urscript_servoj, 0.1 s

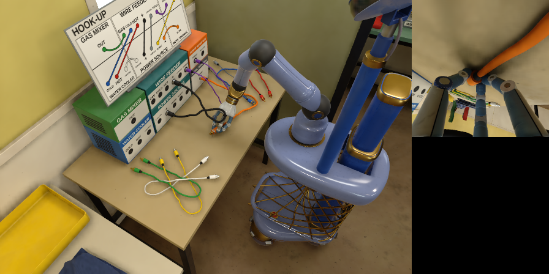R joints -26 41 -35 127 -93 -57 -63, 455 117 819, 14 57 -81, -97 25 0, 14, tips 0 -27 152, 5 7 148, -8 6 147. Torso joints 500. Base. Camera -33 956 1911, 36 -53 -76, -85 -52 -4
servoj([-0.4590, 0.7097, -0.6128, 2.2089, -1.6278, -0.9948, -1.0926])
rq_move(229)
set_thumb([0.000, -0.027, 0.152])
set_index([0.005, 0.007, 0.148])
set_middle([-0.008, 0.006, 0.147])
set_torso([0.500])
set_base([0.000, 0.000, 0.0000])

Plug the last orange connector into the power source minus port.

servoj([-0.4416, 0.6932, -0.6304, 2.2178, -1.6594, -1.0078, -1.0957])
rq_move(255)
set_thumb([0.000, 0.001, 0.139])
set_index([-0.010, -0.006, 0.136])
set_middle([0.006, -0.003, 0.137])
set_base([0.000, 0.000, -0.0006])
